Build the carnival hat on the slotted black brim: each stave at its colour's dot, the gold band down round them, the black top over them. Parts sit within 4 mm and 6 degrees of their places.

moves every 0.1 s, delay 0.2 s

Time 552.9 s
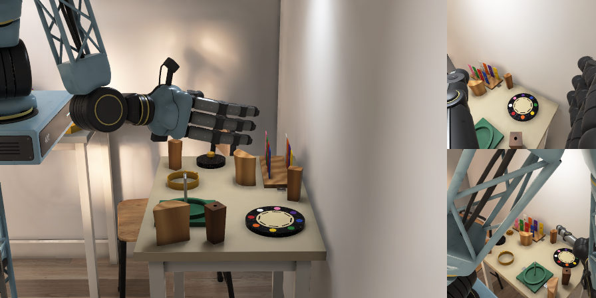C520 R497584536578518560558512420153t500408676i530590678m500590678r470590678e407463508

hold
Ri500503499r500503499
Ri500513494r500513494
Ri500520490r500520490
Ri500528482r500528482
Ri500522485r500522485
Ri500515489r500515489
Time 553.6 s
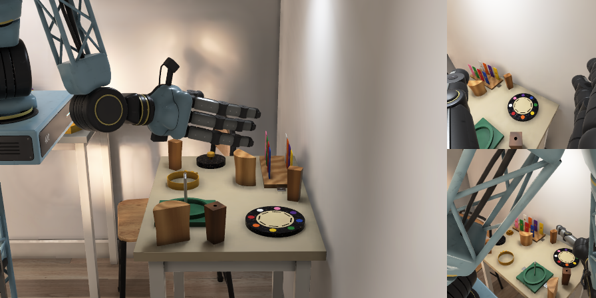C520 R497584536578518560558512420153t500408676i530609669m500590678r470609669e407463508

Ri500507494r500507494
hold
hold
R501500501503500504500t500504500m500497500
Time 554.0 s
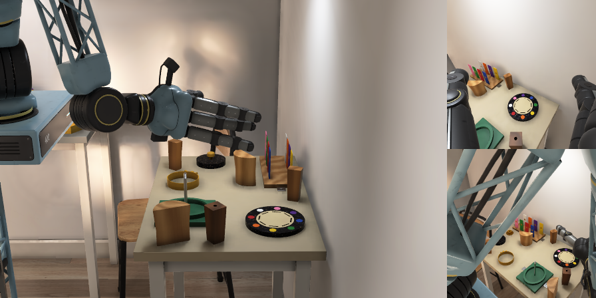C520 R497584536578518560558512420153t500407676i530622660m500590678r470622660e407463508

R503499503506499510500t500507500m500493500
R504499506509499514500t500510500m500490500
R505499508510499515500t500511500m500490500
R505500510510500516500t500510499m500490499
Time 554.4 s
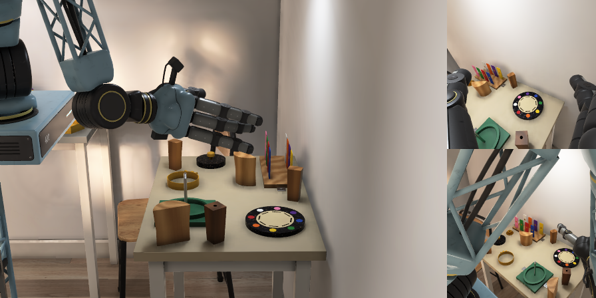C520 R498584537575522562557524422146t500414676i530620661m500583679r470620661e407461511

R506502512509500516500t500508499m500490499
R506502515508500516500t500506499m500489499
R506503515508500516500t500506500m500489500
R507503516508500517500t500507500m500489500
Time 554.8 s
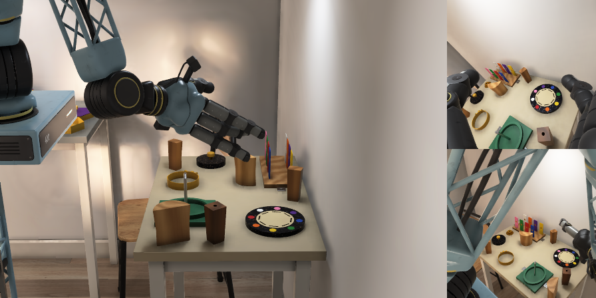C520 R500585542570529565549547427122t500425676i530620661m500570678r470620661e408459515

R507505518507501517500t500508500m500489500
R508505520507501517500t500508500m500489500
R508506521506502517500t500509500m500489500
R508506522506502517500t500509500m500488500
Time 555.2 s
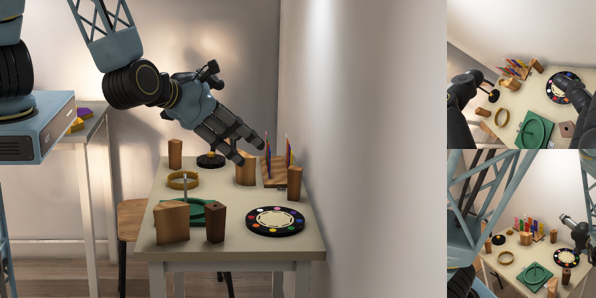C520 R503587550562537569535565433101t500432676i530620661m500557678r470620661e410458520

R508506524506502517500t500509500m500488500
R509507525505503517500t500509500m500488500
R509508525504503517500t500509500m500488500
R509508527504503518500t500509500m500488500
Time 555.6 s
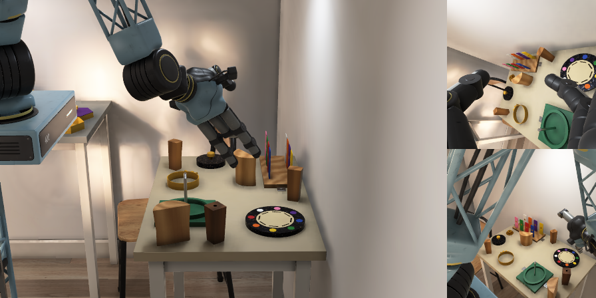C520 R507590559554545571516577438078t500442676i530620661m500543678r470620661e413458524

R509509527504504518500t500509500m500488500
R510509528504504518500t500510500m500489500
R509510528503505517500t500512500m500489500
R510510529503505517500t500512500m500496500
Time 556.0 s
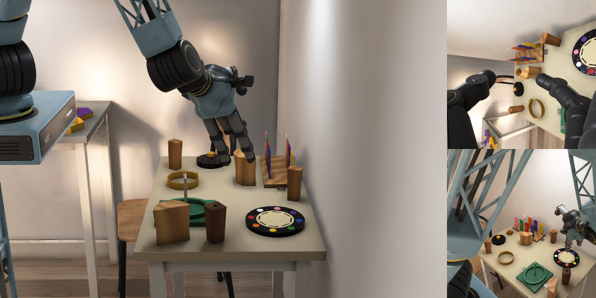C520 R510593570546553571493582443054t500452676i530620661m500529678r470620661e418458529

R509511530502505517500t500512500m500496500
R510511530502506517500t500512500m500496500
R510510530502506517500t500512500
R510511531501507517500t500513500
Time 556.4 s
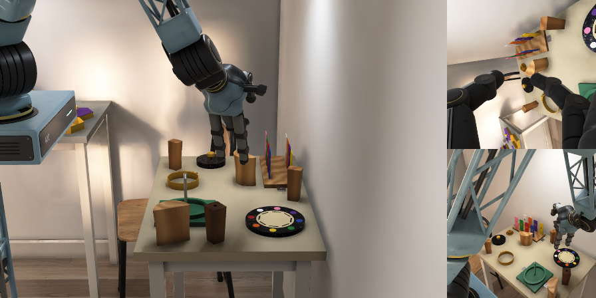C520 R514598582537561571469580448035t500465676i530620661m500523678r470620661e425460533

R511511531501507517500t500503499m500494499
R510512532500507517500t500510496i500501499m500483494r500501499
R510512531500508517500t500502500i500504496m500501501r500504496
R510512531500508517500t500503500m500499500
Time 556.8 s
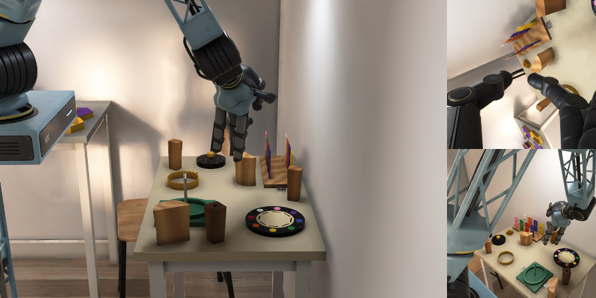C520 R518603595528567569446570453017t500475675i530620661m500515676r470620661e432462540

R510513531499509516500t500500502i500505496m500510503r500505496
R510513531499509516500t500501501m500505501
R509512531499509516500i500505496r500505496
R510513530498510516500i500504496r500504496
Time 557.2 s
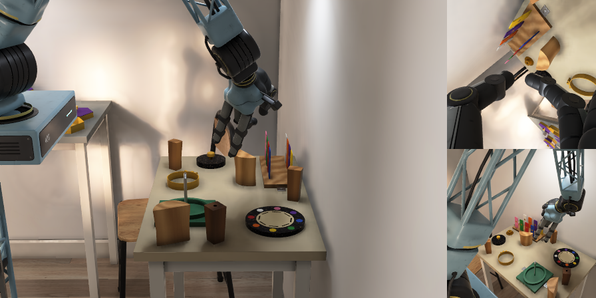C520 R522608607519573566426555461018t500477676i530621660m500518678r470621660e440465548

R510512530498510515500
R509513530498511515500
R509513529497511515500
R509513527497511514500
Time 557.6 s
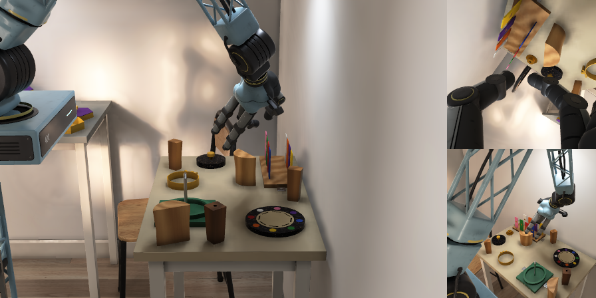C520 R526613619512577562411536471019t500478676i530624657m500519678r470624657e448470559

R509512527497511514500
R508512525496512514500
R508512525496512513500
R507512524496512513500
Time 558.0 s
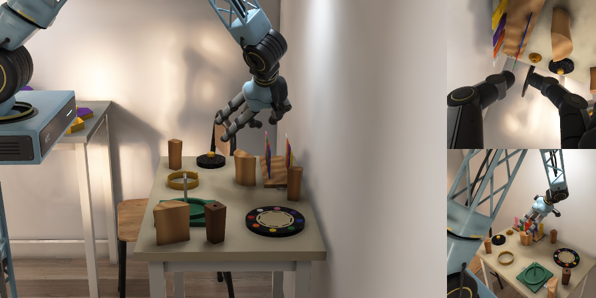C520 R530619630504582558402516485019t500478676i530625656m500519678r470625656e454474572

R507512522496513513500
R507512520496513512500
R506511519495513512500
R505510516495513511500
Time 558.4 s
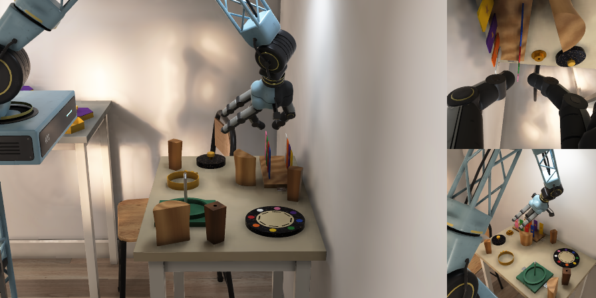C520 R533624639499585553400497502019t500478676i530625656m500519678r470625656e458480584

R505510514496512511500e503512529
R503508510497510508500e501510529
R502504505
R501500502499502501500
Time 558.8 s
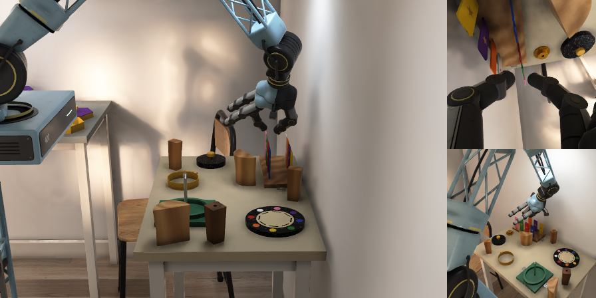C520 R534628645494587549403483519019t500478676i530625656m500519678r470625656e459485595

hold
hold
R497510499500499499500
R495519497
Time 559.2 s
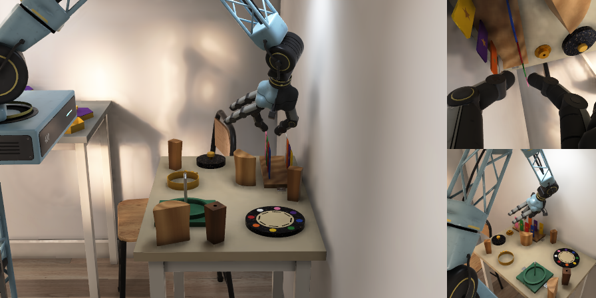C520 R535628645494587548404482521019t500478676i530625656m500519678r470625656e459485597

R496525497500499500500
R498522499t500502500m500499500
R499518500t500505500m500496500
R500514499t500505500
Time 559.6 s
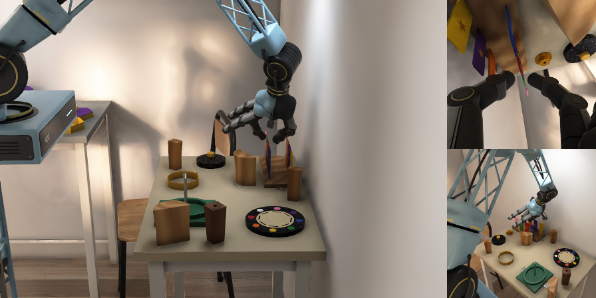C520 R533636645493587548404482520018t500478676i530625656m500519678r470625656e463489597

R501508499t500505500m500496500
Rt500505500m500496500
Rt500505500m500496500
Rt500505500m500496500
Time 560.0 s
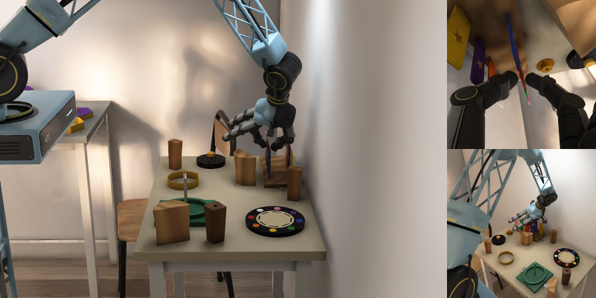C520 R533640644494587548404482520008t500484676i530625656m500515678r470625656e465491597

Rt500505500m500496500
R499500500t500505500m500495500
Rt500502499i500499501m500496499r500499501
Rt500505497i500495505m500490495r500495505
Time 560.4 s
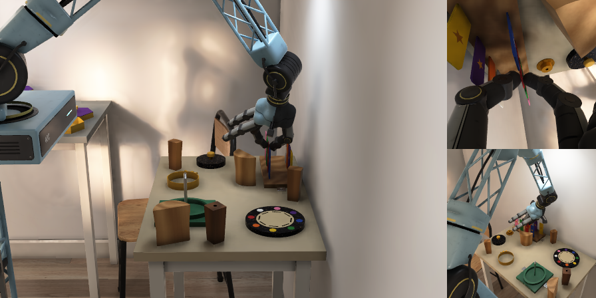C520 R533640644494587548404482520001t500488676i530625656m500512679r470625656e465491597

Rt500509495i500493506m500485492r500493506
Rt500510495i500493506m500485492r500493506
Rt500511495i500492506m500485493r500492506
R500497500t500510496i500492506r500492506
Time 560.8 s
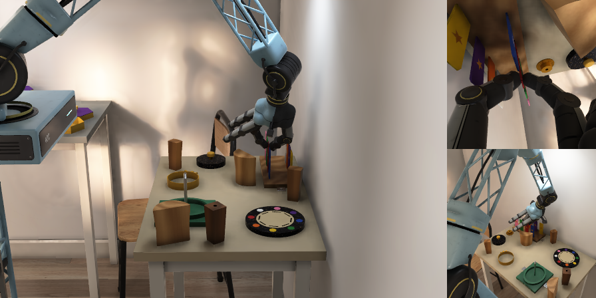C520 R533640644494587548404482520000t500489675i530619662m500510677r470619662e465491597

R501493500i500492506r500492506
R502488499i500492505r500492505
R502484499i500492505r500492505
R500480497i500492505r500492505
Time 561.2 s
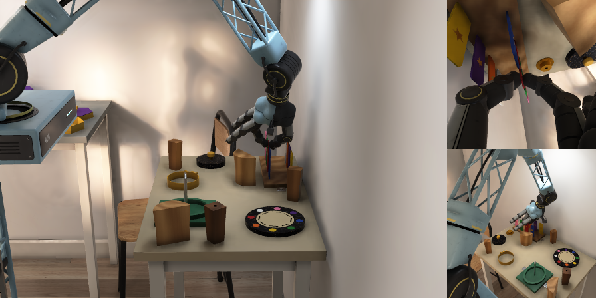C520 R534638644494587548404482520000t500489675i530610669m500510677r470610669e464490597

R496475495500499499500i500492505r500492505
R491470487
R486466475500498499500
R484467462500498498500
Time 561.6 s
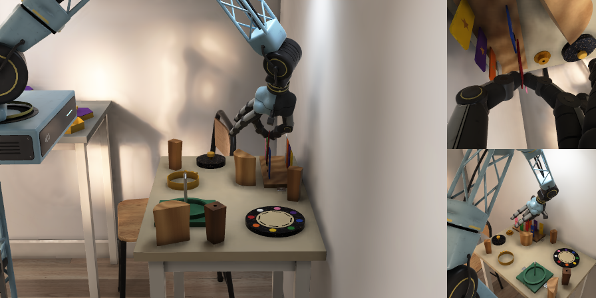C520 R532628642494588548403483519000t500489675i530601674m500510677r470601674e458483595

R485472453
R486479448500499499500
R488485446500498499500
R488490444500498498500
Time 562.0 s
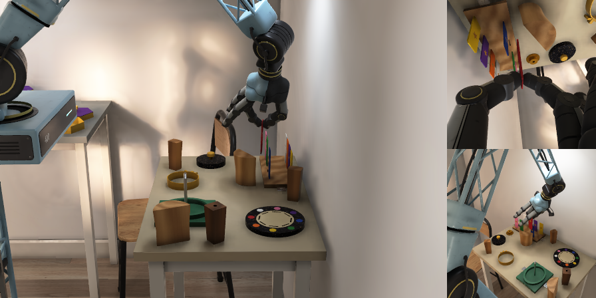C520 R526617625496588548403486517000t500489675i530599675m500510677r470599675e449473586

R489493443
R491497443499499499500
R492500443499498499500
R493503443500498498500
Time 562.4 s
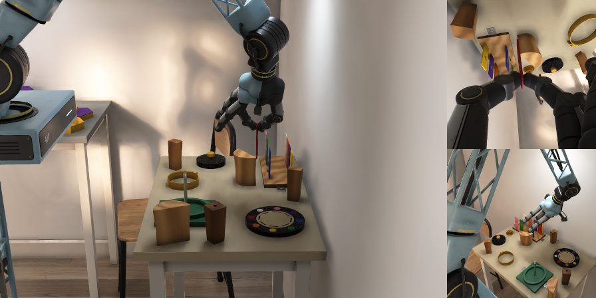C520 R521614602497588548402489515000t500489675i530599675m500510677r470599675e445468576

R495506443500498498500
R498511445
R500516449499499499500
R503519460500499499500
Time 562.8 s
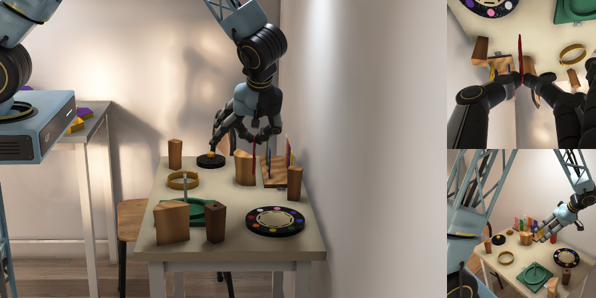C520 R519616579499588548401491513000t500489675i530599675m500510677r470599675e447468566

R506519474500499499500
R506516488
R503508496499500499500
R501501499
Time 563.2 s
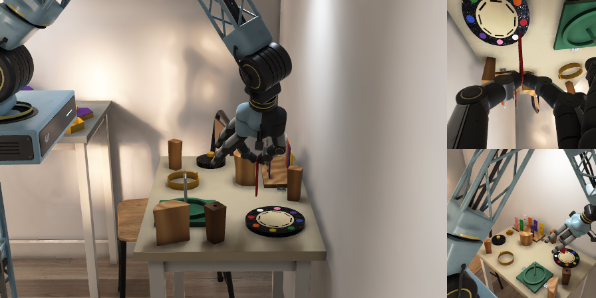C520 R521623567499588548401492512000t500489675i530599675m500510677r470599675e453473560

hold
hold
hold
hold
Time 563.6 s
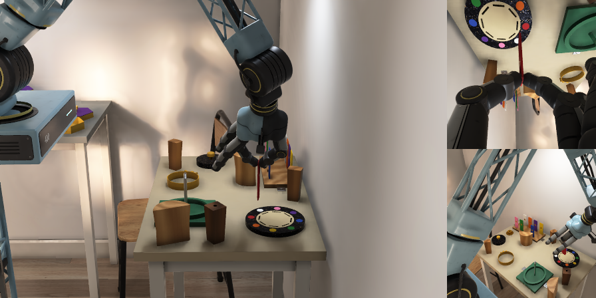C520 R521624567500588547401493512000t500489675i530599675m500510677r470599675e453473560

R500506500505501499500
R501514500509501499500
R501522498508501499500
R500525499
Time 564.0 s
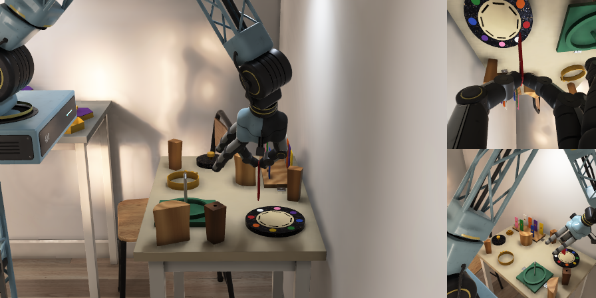C520 R521626567501585552401493512000t500489675i530599675m500510677r470599675e455476556

R499522501
R499516500
R500508499
R500503500
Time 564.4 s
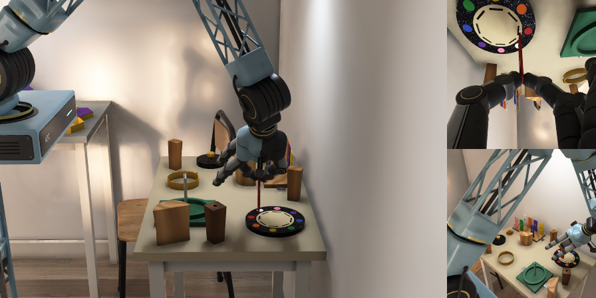C520 R521635567501584555401493512000t500489675i530599675m500510677r470599675e460481553

hold
hold
hold
R500500501
R501501501
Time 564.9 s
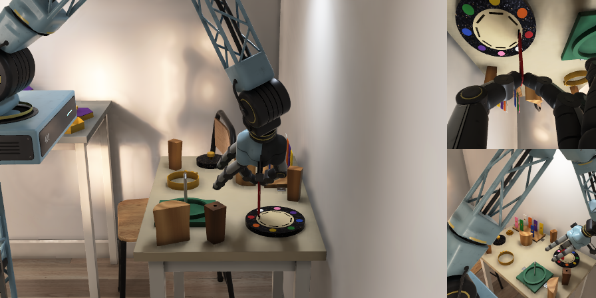C520 R521636567502584555401494513000t500489675i530599675m500510677r470599675e461482553

R501503500
R501504500
R500504500
R500504500
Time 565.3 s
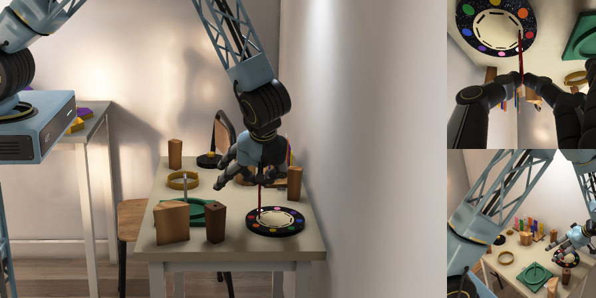C520 R522637567501584555401494512000t500489675i530599675m500510677r470599675e461482553

R500504500
R500505500
R500505500
R500506499
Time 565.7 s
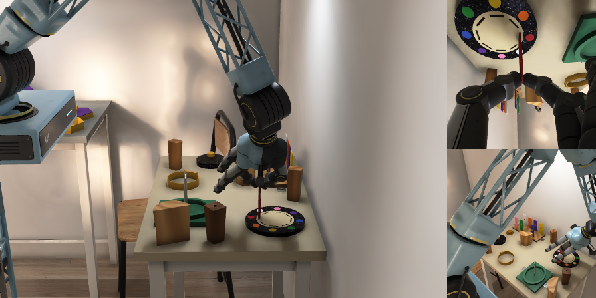C520 R522638567501584555401494512000t500489675i530599675m500510677r470599675e462483552

R500504499
R500502500
R500500501
hold
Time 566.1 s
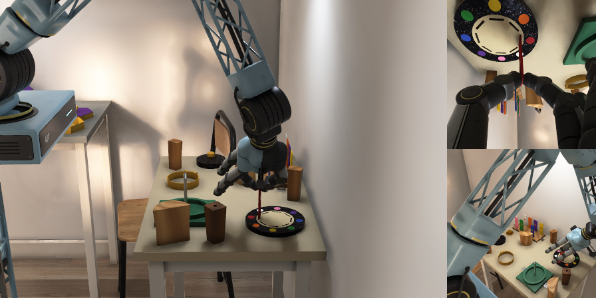C520 R522640567501584555401494512000t500489675i530599675m500510677r470599675e463484552

R500500500
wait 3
Rt500505498m500492497
R500499500t500501500m500499500
Rt500499500m500501500
hold
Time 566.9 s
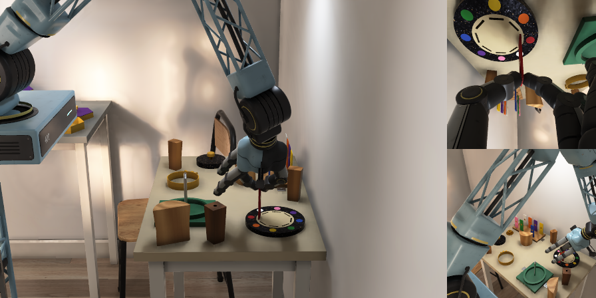C520 R522640567501584555401494512000t500489675i530599675m500511677r470599675e463484552

Rt500499499m500500499
R500499500t500499499m500501499
R500496500t500495500m500504500
R500492500t500491500i500512492m500507500r500512492
R500487500t500493501i500519488m500505501r500519488
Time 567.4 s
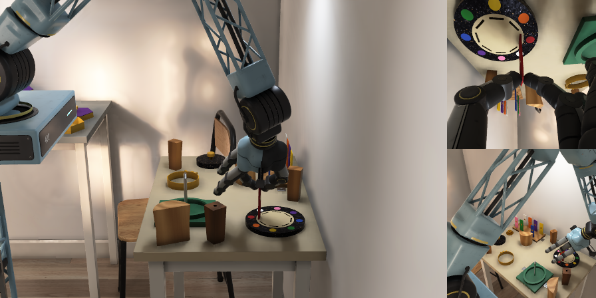C520 R522639567501584555401494512003t500487675i530599675m500513677r470599675e463484552

R499485500i500519487r500519487
R499489500i500513490r500513490
R500495500
Ri500505496r500505496
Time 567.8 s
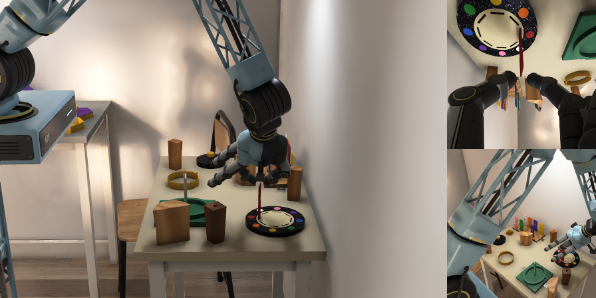C520 R522634567502584555401494513015t500480676i530617663m500518678r470617663e460481553

hold
Ri500505496r500505496
R502499507499501499500t500498500i500505496m500502500r500505496
R505496518496502496500
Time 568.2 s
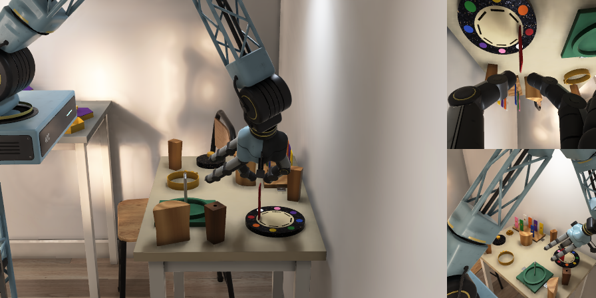C520 R522634567501584555401494512015t500480676i530621661m500519678r470621661e460481553

R509493532492503493500t500498500
R512491543489504491500i500502498r500502498
R515490550487505490500
R516489552486506489500
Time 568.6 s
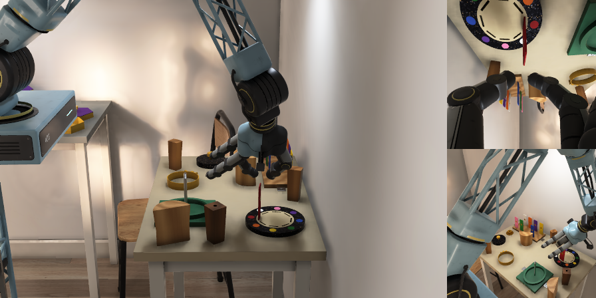C520 R525632575509587549401501516019t500478676i530623659m500520678r470623659e455475562

R515490550486505489500i500503497r500503497e479485539
R513491544488504490500e483490535
R512493538490504492500e486494536
R510494533491504493500
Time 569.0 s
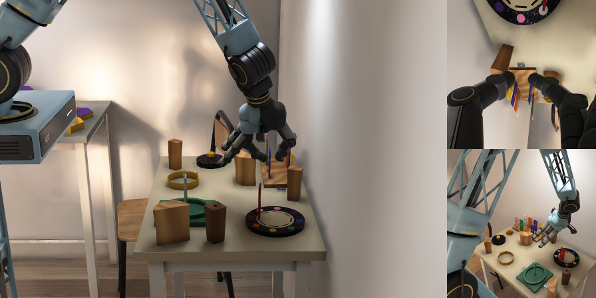C520 R532628595524592531404518521019t500478676i530622659m500520678r470622659e448470577

R509496529492503494500
R508496525493503495500
R508496523493503495500
R508496524493502495500
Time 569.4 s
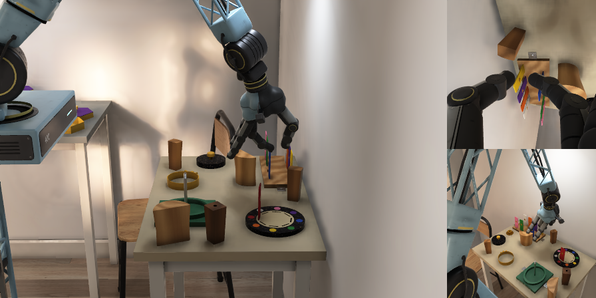C520 R536626608533592519407529522019t500478676i530622659m500520678r470622659e443470593

R507497524494502495500
R507498521494503495500
R506498520494503496500
R506498521494502496500
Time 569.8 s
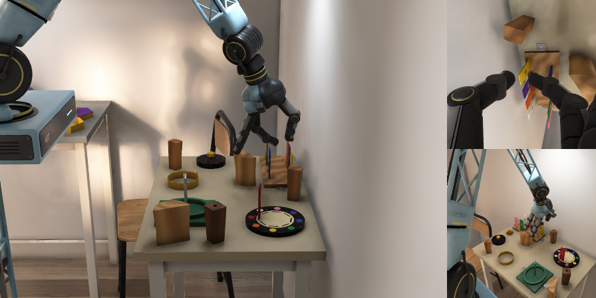C520 R539625617540591510410537523019t500478676i530622659m500520678r470622659e438472609

R507497520494502496500
R506498518495502496500
R506498519495502496500
R506500518495502496500
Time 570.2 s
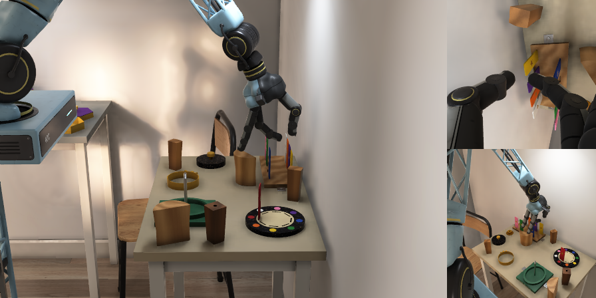C520 R542624625544590502412543522019t500478676i530622659m500520678r470622659e431478627

R506500518494502496500
R506499518494502496500e469541561
R505500517495502496500e469545558
R505502516496502496500e472547551
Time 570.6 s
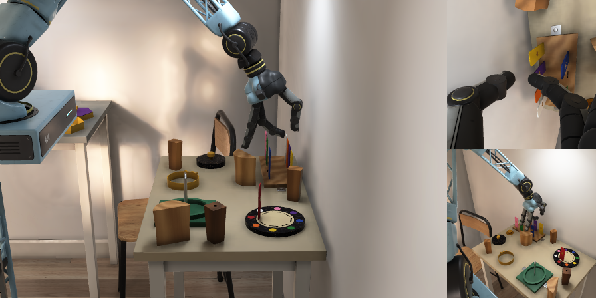C520 R545623632548587495415548521019t500478676i530622659m500520678r470622659e421490650

R505504513496502496500e474551547
R504503511496501497500e478546538
R502501507e487527521
hold
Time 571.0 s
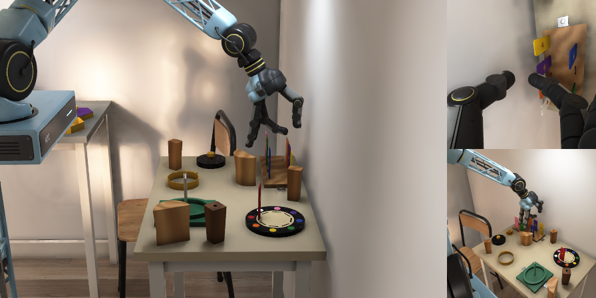C520 R547624639552584488418553520019t500478676i530622659m500520678r470622659e411509668

R501499498500500499500
hold
hold
R497505502500501500500e497508506
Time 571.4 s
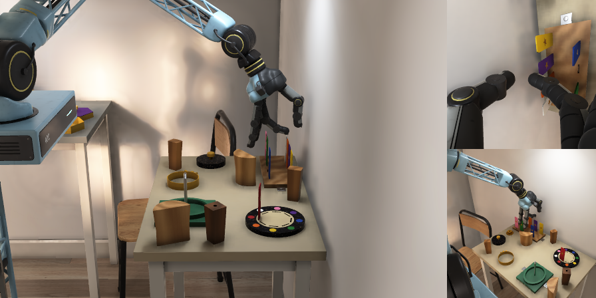C520 R547624640553584487419555520019t500478676i530622659m500520678r470622659e410512670

R496511504e495515510
R496523504e500519509
R498531500
R500533498
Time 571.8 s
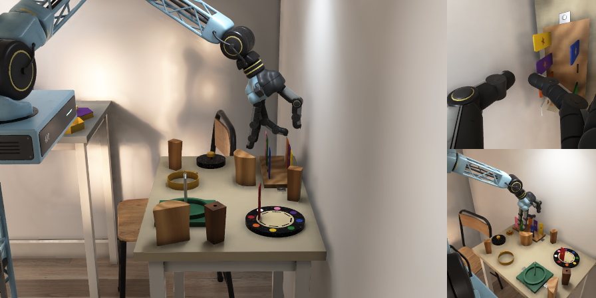C520 R546627641553584487419555520019t500478676i530622659m500520678r470622659e409516673

R500528499t500502500i500503498m500498500r500503498
R499521500t500505500m500495500
R499515500t500505500m500495500
R499508500t500505500m500495500
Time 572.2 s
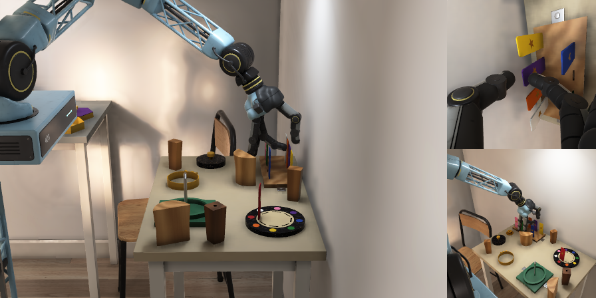C520 R546639641553584486419555520018t500479676i530623658m500520678r470623658e413521673

Rt500505500m500495500
R499500500t500505500m500495500
R499499500t500502500m500499500
R499500500t500503498i500499501m500493497r500499501
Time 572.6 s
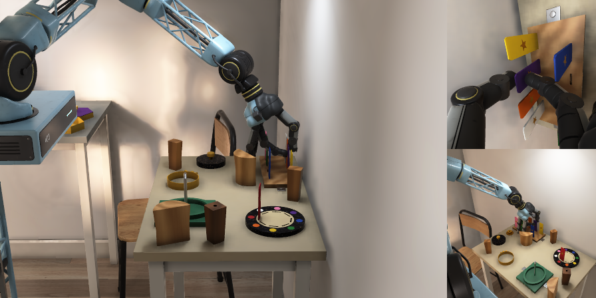C520 R545642641553584487419555520007t500484676i530624657m500514679r470625657e414521673

Rt500507496i500494506m500488494r500494505
Rt500510495i500493506m500483492r500493506
Ri500492506r500492506
Ri500492506m500485494r500492506
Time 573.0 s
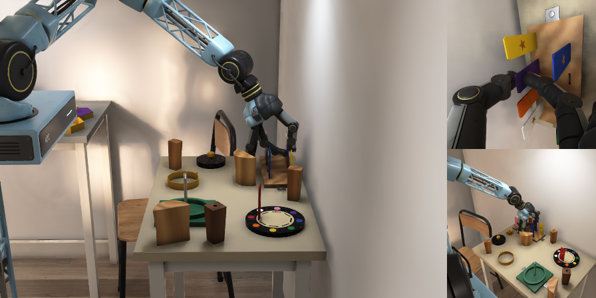C520 R545643641553584487419555520004t500485676i530622659m500513678r470622659e414521673

Ri500492506r500492506
Ri500492505r500492505
R500497500i500492505r500492505
R499493500i500492505r500492505
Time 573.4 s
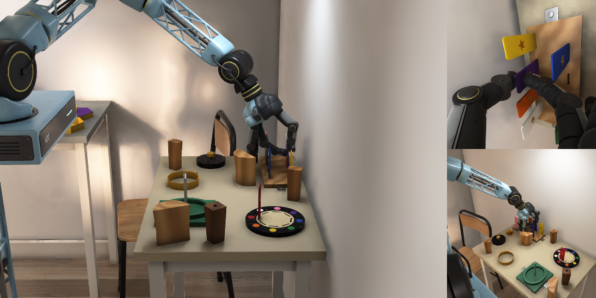C520 R545643641553584487418554520004t500485675i530612667m500512677r470612667e414521673

R496490501i500492505r500492505
R491488502i500492505m500486494r500492505
R489487503t500509497i500494503r500492504
R491484502e484495504
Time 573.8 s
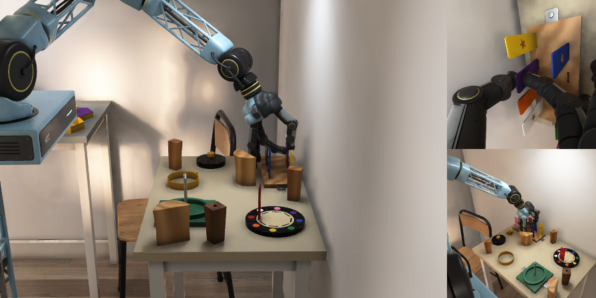C520 R544640641553584487419554520000t500487675i530602673m500509676r470603672e412519673

R495478501
R498469499i500498501r500497501
R499460493500499501500e488482494
R499457482500497503500e496470485
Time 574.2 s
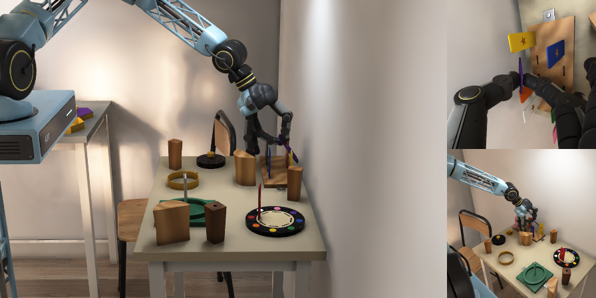C520 R541632642553584487419555520000t500488675i530598675m500509676r470596676e406515673

R498462470500492505500e507463477
R499470460501488508500e519456467
R498480452500485510500e529457459
R498486449499483511500e533460455
